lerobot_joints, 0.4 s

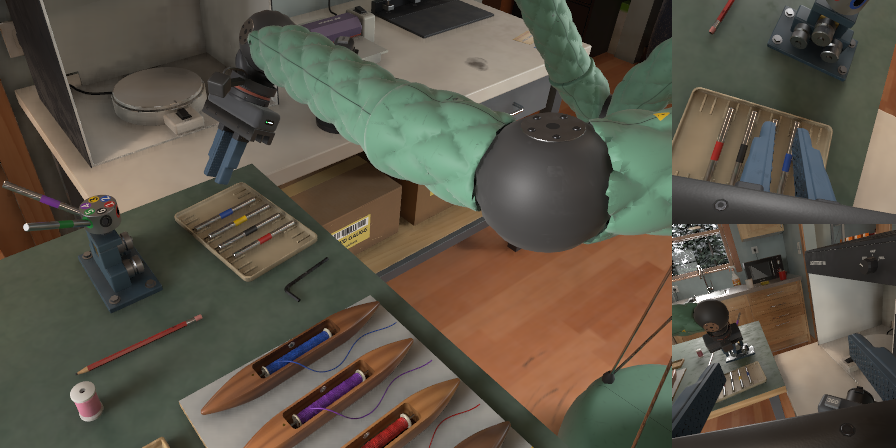R joints 5 30 30 135 -116 62 -11, 641 -461 323, 93 36 -7, 36 -93 2, 110. L joints 85 7 -93 69 -126 93 110, 971 -80 119, 42 36 -83, 71 -70 6, 17. Torso joints 643. Camera 807 681 643, -2 -77 -64, -100 2 0
{"right_j1.pos": 5.1, "right_j2.pos": 30.2, "right_j3.pos": 30.0, "right_j4.pos": 134.7, "right_j5.pos": -116.3, "right_j6.pos": 62.0, "right_j7.pos": -11.3, "right_grip.pos": 100, "left_j1.pos": 85.3, "left_j2.pos": 7.0, "left_j3.pos": -93.0, "left_j4.pos": 68.9, "left_j5.pos": -126.1, "left_j6.pos": 92.5, "left_j7.pos": 109.6, "left_grip.pos": 15, "t1.pos": 642.9}

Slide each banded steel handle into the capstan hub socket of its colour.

{"right_j1.pos": 5.1, "right_j2.pos": 30.2, "right_j3.pos": 29.9, "right_j4.pos": 134.7, "right_j5.pos": -116.3, "right_j6.pos": 62.0, "right_j7.pos": -11.3, "right_grip.pos": 100, "left_j1.pos": 82.0, "left_j2.pos": 6.1, "left_j3.pos": -91.2, "left_j4.pos": 69.5, "left_j5.pos": -121.3, "left_j6.pos": 91.9, "left_j7.pos": 106.6, "left_grip.pos": 15, "t1.pos": 642.9}
